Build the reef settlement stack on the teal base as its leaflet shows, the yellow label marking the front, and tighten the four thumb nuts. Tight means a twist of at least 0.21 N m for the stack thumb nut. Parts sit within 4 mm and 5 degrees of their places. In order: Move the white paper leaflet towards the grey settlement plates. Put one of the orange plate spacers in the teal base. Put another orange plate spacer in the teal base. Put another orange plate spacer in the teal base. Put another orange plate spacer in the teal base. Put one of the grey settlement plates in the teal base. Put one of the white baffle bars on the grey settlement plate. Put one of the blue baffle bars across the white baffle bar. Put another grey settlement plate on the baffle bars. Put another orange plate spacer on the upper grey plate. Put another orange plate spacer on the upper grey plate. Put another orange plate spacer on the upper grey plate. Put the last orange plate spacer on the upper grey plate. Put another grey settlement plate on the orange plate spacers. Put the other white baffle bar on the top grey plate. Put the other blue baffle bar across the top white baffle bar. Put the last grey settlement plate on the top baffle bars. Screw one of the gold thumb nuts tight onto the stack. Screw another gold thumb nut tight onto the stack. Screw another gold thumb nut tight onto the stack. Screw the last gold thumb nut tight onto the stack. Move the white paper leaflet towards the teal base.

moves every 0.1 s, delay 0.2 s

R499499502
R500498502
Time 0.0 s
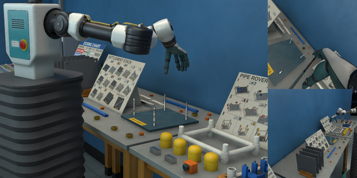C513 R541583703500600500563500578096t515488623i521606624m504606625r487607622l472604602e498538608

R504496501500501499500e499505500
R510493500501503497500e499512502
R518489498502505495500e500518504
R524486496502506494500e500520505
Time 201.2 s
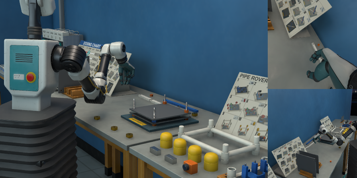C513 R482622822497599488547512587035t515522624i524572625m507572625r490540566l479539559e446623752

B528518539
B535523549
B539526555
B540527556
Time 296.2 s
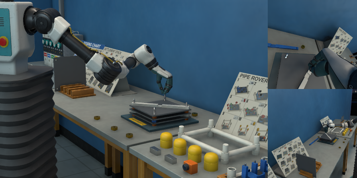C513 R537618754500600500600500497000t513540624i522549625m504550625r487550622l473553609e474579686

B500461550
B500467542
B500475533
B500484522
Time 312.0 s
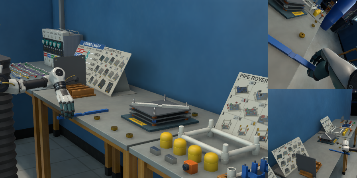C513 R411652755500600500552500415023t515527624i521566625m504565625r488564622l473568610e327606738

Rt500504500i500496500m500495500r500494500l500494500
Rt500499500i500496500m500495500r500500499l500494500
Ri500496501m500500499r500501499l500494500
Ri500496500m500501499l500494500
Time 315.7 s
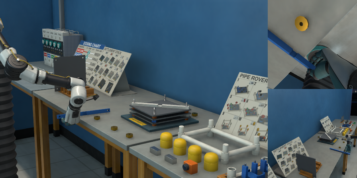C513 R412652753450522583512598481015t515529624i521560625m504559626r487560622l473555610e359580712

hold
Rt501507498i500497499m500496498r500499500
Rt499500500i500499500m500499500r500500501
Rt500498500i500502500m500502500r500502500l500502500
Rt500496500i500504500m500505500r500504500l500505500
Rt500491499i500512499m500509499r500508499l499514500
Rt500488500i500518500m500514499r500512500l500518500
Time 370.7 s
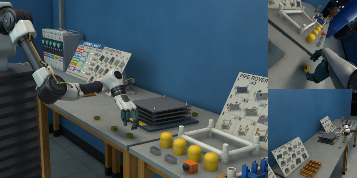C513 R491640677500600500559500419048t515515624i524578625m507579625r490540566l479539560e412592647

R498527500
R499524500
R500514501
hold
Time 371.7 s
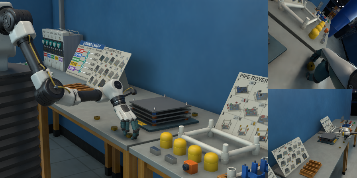C513 R491651677500600500559500419048t515515624i524578625m507579625r490540566l479539560e409596652

Rt500504500i500495500m500495500
Rt500504500i500495500m500495500
Ri500495500m500495500
Rt500504500i500495500m500495500
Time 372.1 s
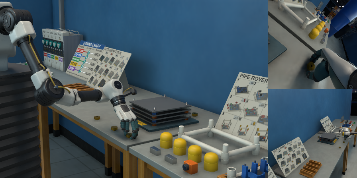C513 R491651677500600500559500419037t515521624i524572625m507573625r490540566l479539560e409596652

Rt500504500i500495500m500495500
Rt500501500i500495500m500495500
Rt500501500i500499500m500499500
Rt500507499i500497499m499498499r500500499l500500499
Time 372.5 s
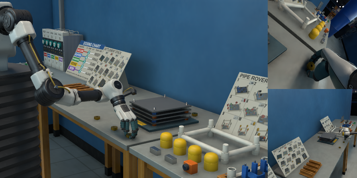C513 R491651677500600500559500419027t515523625i524566626m507566626r490540566l479539560e409596652

Rt501513497i499496498m499496498r500500497l501500497
Rt501516496i499494498m499494497
Ri499493498r500500497l501501497
R500490500500499500500i499492498m500493498r500500497l501500498
R501475501t501514497l500500498
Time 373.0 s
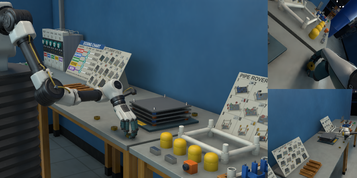C513 R491651677500600500559500419025t515525624i524566625m506565625r490540563l479539557e409596652

R506465506500494500500r500500497l500500498
R515464516500486501500l500500498
R521468522500479502500i499492498r500501497l500501498
R524470525500477501500
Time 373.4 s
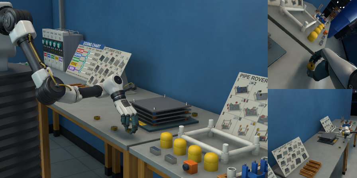C513 R492644678500600500562500421025t515525624i524565625m506565625r490540561l479540555e411593648

R524472525500476501500
R523473525500476500500r500501498l500501498
R522474525500476500500
R521474525501476500500
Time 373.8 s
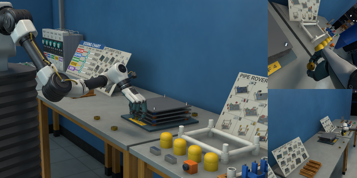C513 R501632687498600500583502444025t515525624i524565625m506565625r490541558l479541553e418590650

R520474524501476500500r499501499
R520475524500476499500
R519478524500476499500
R518483524501477499500
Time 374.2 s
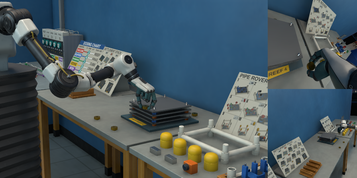C513 R511621698497600499598502479025t515525624i524565625m506565625r490542556l478541551e426585654

R515492521501480498500
R511505516501484498500
R506510510501490499500
R502506505
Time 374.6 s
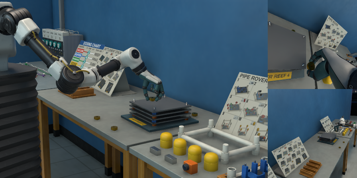C513 R519616707499600499600501510025t515525624i524565625m506565625r490542556l478542551e429584660

hold
hold
hold
hold
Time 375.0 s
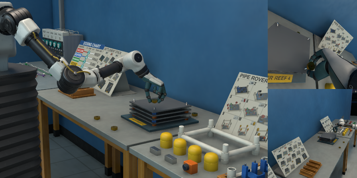C513 R520619709500600500599500516025t515525624i524565625m506565625r490542556l478542551e429585661

hold
R499498499
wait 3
R498504500
R498510501
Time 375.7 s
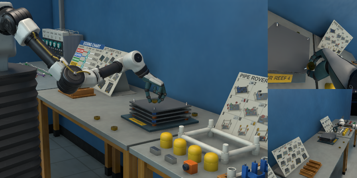C513 R520619709500600500599500516025t515525624i524565625m506565625r490542556l478542551e429584661

R498512501
R498509501
R498508501
R498507500
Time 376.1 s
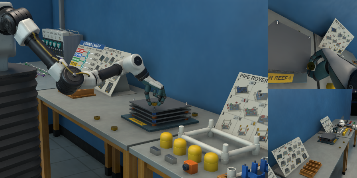C513 R520624709500600500599500516025t515525624i524565625m506565625r490542556l478542551e428586662

R499503500
hold
hold
hold
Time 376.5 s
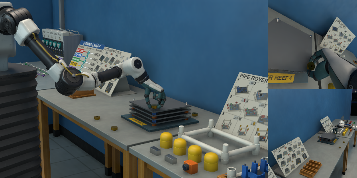C513 R520626709500600500599500516025t515525624i524565625m506565625r490542556l478542551e427587663

R498500500
R499502500500503500500
R499502500500522500500
R499500500500542500500
R498499500500554500500
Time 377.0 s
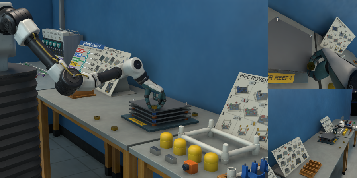C513 R520627709500600500599500512025t515525624i524565625m506565625r490542556l478542551e427588666

R500499501499552500500t501511498i498494499m500495498r500501500
R509498504499529500500t500504499i499498499m500498499
R520497506499502500500t500499500i500502500m500501500r500499500
R526496503500487499500t502498499i501506500m500504500r500499500
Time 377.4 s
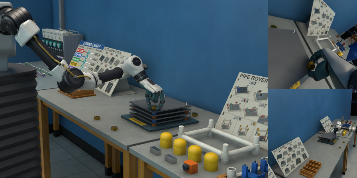C513 R521627709500600500585501447025t513524624i524564625m506565625r490543556l478542551e428588686

R526496496500484499500t502499500i501508501m500507501
R520497489500483499500t500495499i500512500m500513500r500500503l500500503
R514497484500482499500i500510500r500499504l500499503
R504497482500482499500t496495499r500499507l501498506
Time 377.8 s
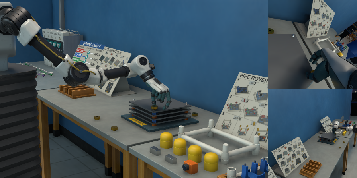C513 R530627710499600500592501460037t517517625i524570625m506570626r490542556l478541551e433583687

R495498483500483500500m500502500l500499504
R486499489500482500500t491495500r500500504
R481499497500482500500t492492500r500500502l500500502
R479499506500482500500t495491500r500500502
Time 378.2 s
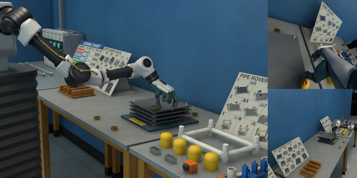C513 R532627704500600500599500483045t517519623i524578625m506579625r490541563l478540557e433584674

R482498514500483500500t499495500
R488498519500485500500t502500501l501500501
R495498522500487500500t504504501
R504498521t504506501
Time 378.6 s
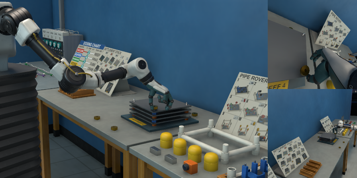C513 R526627706500600500600500504053t511511624i524578625m506579625r490541565l478540558e430586667

R512498518501497500500t505508500l500499501
R518498509t505512500
R521498499500500499500t502515500
R518498489t499514499
